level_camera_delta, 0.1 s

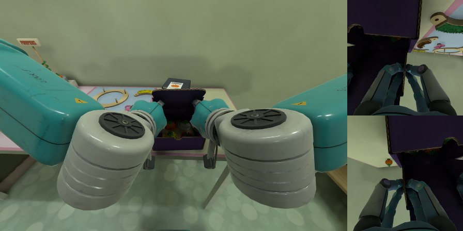R 76 199 254, -5 46 89, -64 -70 33, 5, tips 0 -11 122, 6 0 122, 0 8 122, -8 0 122. L -54 201 253, 4 46 89, -64 70 -33, 3, tips 0 8 123, 7 0 123, 0 -9 123, -7 0 123. Base. Head 0 40. Camera 1095, 0 64 76, 100 0 0

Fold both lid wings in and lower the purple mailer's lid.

R501509494512495495495t500512494i483501488m500482489r517501489 L499511494512505505497t500486492i484502490m500520487r518502488 B500500500 E500500
